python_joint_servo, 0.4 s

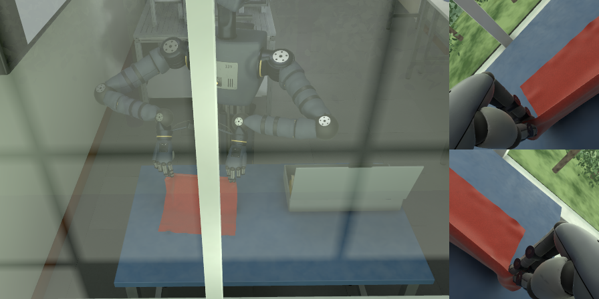R joints 55 50 -80 129 29 -73 67, 445 -127 130, 0 0 -100, 97 25 0, 0, tips 15 42 124, 26 47 125, 5 42 123, -10 43 56, -22 42 51. L joints 67 43 -98 134 25 -91 98, 408 117 131, 0 0 -100, -100 -6 0, 0, tips 15 -39 126, 19 -52 126, 5 -46 125, -10 -43 56, -22 -42 51. Torso joints 761. Base. Camera 1681 477 1272, -76 -23 -60, -28 96 -2
right.servo_j([0.962, 0.876, -1.399, 2.243, 0.498, -1.279, 1.168])
right.gripper.move(0.000)
right.move_thumb(0.015, 0.042, 0.124)
right.move_index(0.026, 0.047, 0.125)
right.move_middle(0.005, 0.042, 0.123)
right.move_ring(-0.010, 0.043, 0.056)
right.move_little(-0.022, 0.042, 0.051)
left.servo_j([1.168, 0.746, -1.703, 2.340, 0.431, -1.583, 1.713])
left.gripper.move(0.000)
left.move_thumb(0.015, -0.039, 0.126)
left.move_index(0.019, -0.052, 0.126)
left.move_middle(0.005, -0.046, 0.125)
left.move_ring(-0.010, -0.043, 0.056)
left.move_little(-0.022, -0.042, 0.051)
torso.move(0.761)
base.move(0.000, 0.000, 0.000)

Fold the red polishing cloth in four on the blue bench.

right.servo_j([1.016, 0.836, -1.409, 2.132, 0.558, -1.216, 1.107])
right.move_thumb(0.018, 0.069, 0.110)
right.move_index(0.018, 0.034, 0.118)
right.move_middle(0.004, 0.034, 0.117)
right.move_ring(-0.011, 0.043, 0.056)
right.move_little(-0.021, 0.041, 0.051)
left.servo_j([1.184, 0.749, -1.682, 2.271, 0.464, -1.534, 1.680])
left.move_thumb(0.018, -0.072, 0.110)
left.move_index(0.020, -0.035, 0.120)
left.move_middle(0.005, -0.035, 0.117)
left.move_little(-0.021, -0.041, 0.052)
torso.move(0.760)
